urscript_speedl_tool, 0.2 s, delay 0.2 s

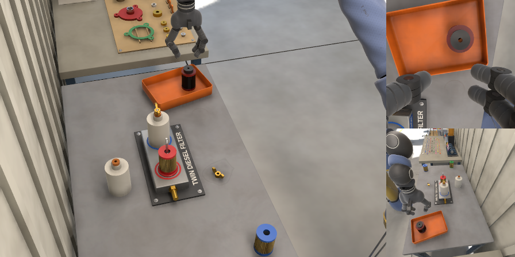R -15 985 1418, 1 100 -1, 97 -1 26, 47, tips 0 -36 177, 15 34 178, -15 34 178. Base. Camera 1164, 1 70 72, 100 -1 0

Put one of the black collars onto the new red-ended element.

speedl(in_tool([0.047, 0.019, 0.106, 0.00, 0.00, 0.00]), a=5)
rq_move(176)
set_thumb([0.000, 0.000, 0.000])
set_index([0.000, 0.000, 0.000])
set_middle([0.000, 0.000, 0.000])
set_base([0.000, 0.000, 0.00])
